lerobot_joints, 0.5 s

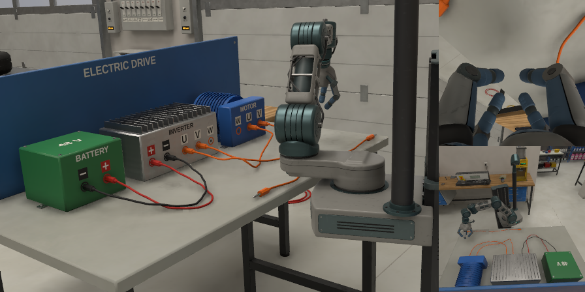R joints 2 91 26 77 -15 57 -70, 261 -526 989, 13 -33 -93, 98 -11 18, 41, tips 0 -30 157, 30 0 158, 0 30 157, -31 0 158. Torso joints 528. Base. Camera -110 1549 1431, 33 -90 -27, -94 -33 -6
{"j1.pos": 2.0, "j2.pos": 90.5, "j3.pos": 26.0, "j4.pos": 76.5, "j5.pos": -15.5, "j6.pos": 57.0, "j7.pos": -69.7, "grip.pos": 26, "thumb_x.pos": 0.0, "thumb_y.pos": -30.2, "thumb_z.pos": 157.0, "index_x.pos": 30.3, "index_y.pos": 0.0, "index_z.pos": 157.6, "middle_x.pos": 0.0, "middle_y.pos": 30.2, "middle_z.pos": 157.3, "ring_x.pos": -30.7, "ring_y.pos": 0.0, "ring_z.pos": 157.7, "t1.pos": 528.4, "forward.pos": 0.0, "left.pos": 0.0, "turn_left.pos": 0.0}

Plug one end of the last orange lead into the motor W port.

{"j1.pos": 6.8, "j2.pos": 94.7, "j3.pos": 23.9, "j4.pos": 79.1, "j5.pos": -16.1, "j6.pos": 57.3, "j7.pos": -55.8, "grip.pos": 26, "thumb_x.pos": 0.0, "thumb_y.pos": -30.7, "thumb_z.pos": 156.8, "index_x.pos": 29.8, "index_y.pos": 0.0, "index_z.pos": 156.9, "middle_x.pos": 0.0, "middle_y.pos": 30.1, "middle_z.pos": 157.5, "ring_x.pos": -30.9, "ring_y.pos": 0.0, "ring_z.pos": 157.6, "t1.pos": 528.4, "forward.pos": -0.1, "left.pos": 0.0, "turn_left.pos": 0.0}
